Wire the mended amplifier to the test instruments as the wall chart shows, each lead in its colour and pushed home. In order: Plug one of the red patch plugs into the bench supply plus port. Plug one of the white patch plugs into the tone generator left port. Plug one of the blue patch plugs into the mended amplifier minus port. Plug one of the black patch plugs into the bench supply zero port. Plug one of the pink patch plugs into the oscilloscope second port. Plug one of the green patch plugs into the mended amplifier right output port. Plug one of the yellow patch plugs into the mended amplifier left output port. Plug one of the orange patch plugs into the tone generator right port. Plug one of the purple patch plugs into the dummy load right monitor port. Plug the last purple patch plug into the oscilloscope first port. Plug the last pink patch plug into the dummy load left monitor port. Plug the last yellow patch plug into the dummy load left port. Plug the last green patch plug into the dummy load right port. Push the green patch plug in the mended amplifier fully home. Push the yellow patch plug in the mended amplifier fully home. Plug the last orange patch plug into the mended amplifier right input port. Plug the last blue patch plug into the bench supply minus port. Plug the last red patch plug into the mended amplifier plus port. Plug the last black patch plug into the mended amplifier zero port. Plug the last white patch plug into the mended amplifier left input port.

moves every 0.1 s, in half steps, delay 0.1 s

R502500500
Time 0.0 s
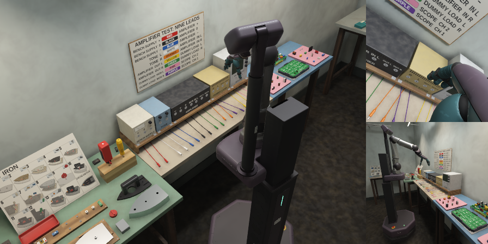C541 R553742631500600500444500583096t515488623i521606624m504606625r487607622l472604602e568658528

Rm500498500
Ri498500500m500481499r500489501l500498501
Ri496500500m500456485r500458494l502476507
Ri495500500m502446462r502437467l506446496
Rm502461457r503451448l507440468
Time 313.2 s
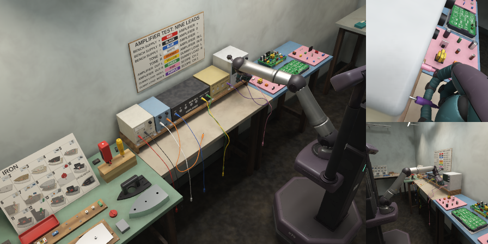C541 R574802695477596516579509560000t518535606i521555608m507545562r490543556l478542551e636753612

R495496507
R497496504
hold
hold
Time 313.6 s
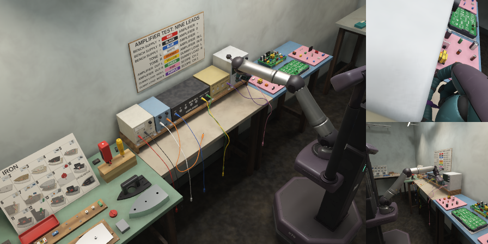C541 R574801696477596516579509560000t517535606i521555608m507545562r490543556l478542551e635755613

hold
Rt504508497
R496498502t504512494i500487492m500500501r500500501
R492498503t505518489i502482487l501500501
R489496506t505519488i502481486
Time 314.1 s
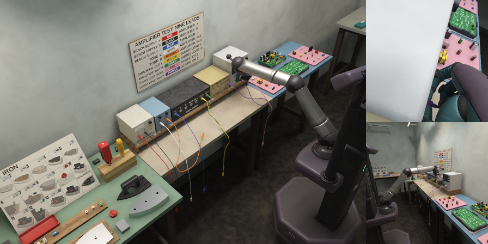C541 R574801696477596517579509560000t517536606i521555608m507545562r490543556l478542551e635755614

R485496510t506519489
R483496512i504481487r500500499l500500499
R483498512
R489496511
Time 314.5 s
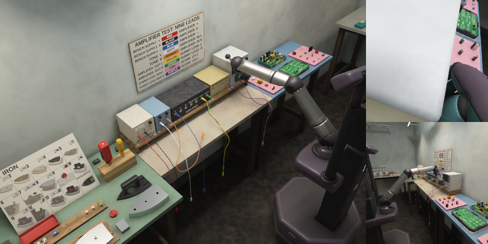C541 R572801697477596517579509560000t517537604i519555608m507545563r490543557l478542551e633757615

R495496509
R497496508
R497496504
R494498503
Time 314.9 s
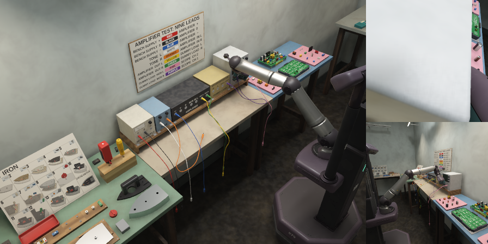C541 R570801698477596517579509560000t520536605i519555608m507545563r490543556l478542551e631760616

hold
R498500502
R502502504t500516491i504484488m500500499
R506500503
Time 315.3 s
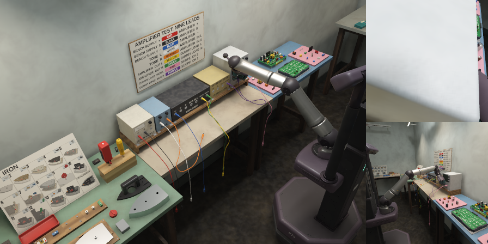C541 R569801699477596517579509560000t521540603i520550606m507545563r490543556l478542551e630761617

R506500503t500516490i504484488
Rt500517490i504483488
hold
Rt500518489i504483487
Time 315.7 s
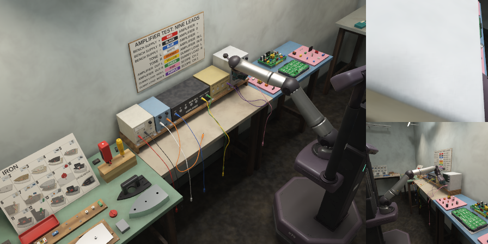C541 R569801699477596517579509560000t520541604i519550607m507545562r490543556l478542551e630761617

Rt501517488i504484487
Rt500513491i503488490m500501498r500501498l500501498
Rt499508495i502492494
Rt498502498i501497497m500501497r500501498
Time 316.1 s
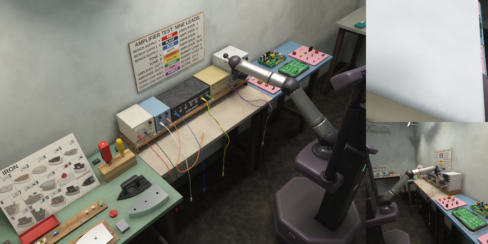C541 R569801699477596517579509560000t520541605i519550607m507546562r490543555l478542550e630761617

R507496495t498500498i501499498m500500499l500500499
R520492481496496502500t499496500i500504500m500498503r500499502l501498502
R532486464494494503500t499490502i499512501m500498507r500497509l501498507
R542484452495492505500t499488502i498514501m500498513r500497508l501497508
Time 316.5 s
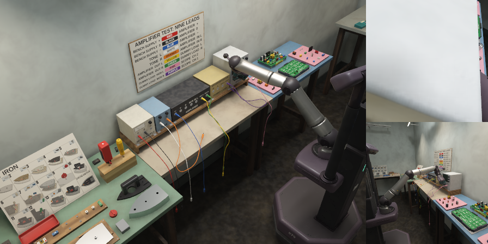C541 R570801698476596516579510561000t518538604i520553607m507545562r490543555l478541550e633757615

R545486444t499492501
R545488440501500504500i499504500m499500507r500500502
R542490436505506505500r500500502l500500502
R540492434511512507500t500501500i500499500m500500501r500500502
